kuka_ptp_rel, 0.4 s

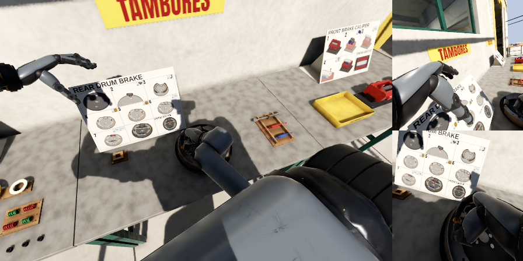R joints -25 12 -19 129 0 -59 43, 439 -178 89, 13 40 -91, 95 -31 0, 6, tips 17 29 108, 25 59 110, 6 44 68, -13 41 60. L joints 53 48 -33 90 110 -53 -13, 639 36 369, -12 -62 -78, -60 67 -44, 96, tips 17 13 122, 29 -106 123, 6 -107 125, -18 -107 121. Torso joints 778. Camera 113 -38 683, 51 -31 -81, -52 -85 0

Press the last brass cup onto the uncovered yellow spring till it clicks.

R: PTP_REL {A1 -0.10, A2 -0.12, A3 -0.04, A4 -0.86, A5 -0.26, A6 1.09, A7 -0.11}
R: GRIP(0.0)
L: PTP_REL {A1 -0.03, A2 0.04, A3 0.02, A4 0.08, A5 0.00, A6 0.02, A7 0.03}
